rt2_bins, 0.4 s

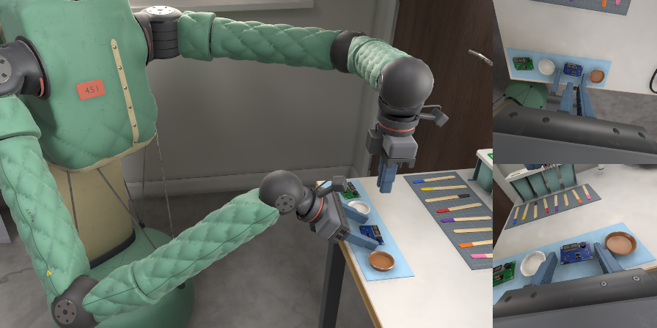R 851 156 17, 61 62 -50, 72 -70 0, 70. L 867 164 141, 0 0 -100, 71 -70 0, 9. Camera 1173 -534 658, -58 60 -55, 72 69 0

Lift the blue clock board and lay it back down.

0 128 128 127 128 128 128 185 128 128 128 128 128 128 255
